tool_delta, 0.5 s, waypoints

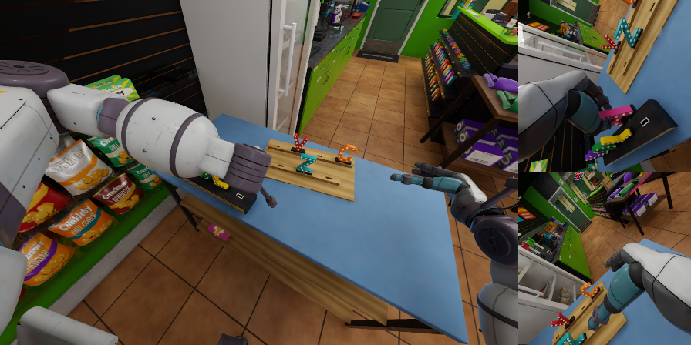R 459 399 343, -49 37 79, 87 20 45, 119, tips 21 -14 152, 30 130 154, 6 130 155. L -59 451 394, -49 82 30, -50 2 -87, 13, tips 22 -38 153, 34 -72 154, 9 -71 155. Base. Head 14 49. Camera 625, 0 76 65, 100 0 0

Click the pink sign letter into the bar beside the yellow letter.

R500501500500500500500t500500500i500500500 L504513513500500502487t501486496i499507498m499508496 B500500500 E500500
